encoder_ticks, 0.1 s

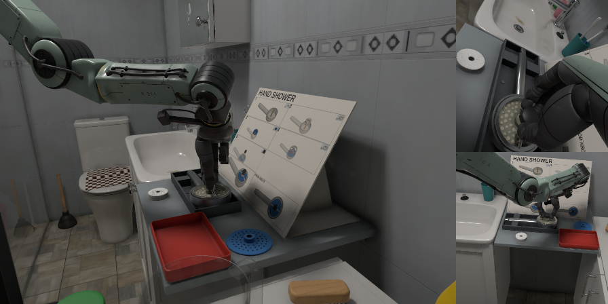R joints 9 41 48 35 -101 -108, 664 17 73, 1 1 -100, -20 98 0, 20, tips 20 34 148, 31 73 151, 8 72 149, -14 51 67. Torso joints 757. Base. Camera 826 -662 342, -16 95 -28, 99 16 -2
2153,2509,2596,2451,903,819,20,20,34,148,31,73,151,8,72,149,-14,51,67,757,0,0,2048

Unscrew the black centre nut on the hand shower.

2139,2569,2481,2415,884,702,5,21,50,144,29,62,147,8,66,147,-14,51,67,757,0,0,2048
